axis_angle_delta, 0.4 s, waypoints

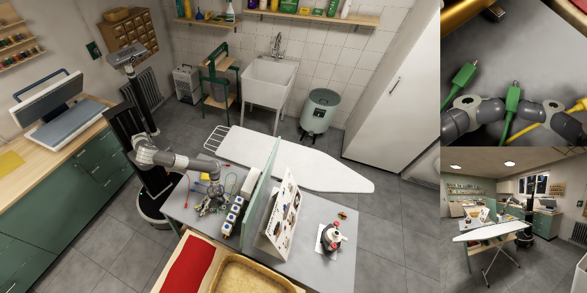R 728 51 889, 46 -44 -77, -56 -82 14, 11, tips 0 -21 156, 30 109 170, 0 13 159, -30 117 163. Base. Camera 1153 -302 2134, -47 46 -75, 73 68 -4

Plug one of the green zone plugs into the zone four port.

position: 0.0 0.0 0.5; rotation: -0.01 0.01 1.00 0.5; gripper: 0.0; thumb: 0.0 0.4 -0.1; index: 0.0 -0.1 0.0; middle: 0.0 -0.7 -0.2; ring: 0.0 -1.0 0.6
base: 0.0 0.0 0.0
